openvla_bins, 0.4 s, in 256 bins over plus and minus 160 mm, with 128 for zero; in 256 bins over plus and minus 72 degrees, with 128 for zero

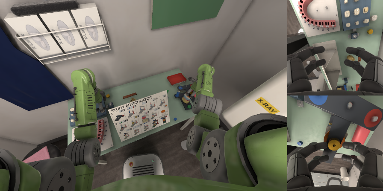R 407 -4 871, 4 61 79, 82 -47 32, 34, tips 19 -25 130, 18 25 131, -18 24 130, -18 -24 131. L -269 63 678, 0 56 83, -16 -82 55, 49, tips 18 32 130, 18 -32 131, -18 -32 130, -18 32 131. Base. Head -7 56. Camera 1662, 0 -56 -83

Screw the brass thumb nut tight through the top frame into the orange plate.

133 119 134 128 79 57 67 128 128 128 128 128 128 128 128 128 128 128 128 128 128 128 128 128 128 98 128 128 128 128 128 128 128 128 128 128 128 128 128 128 128 128 128
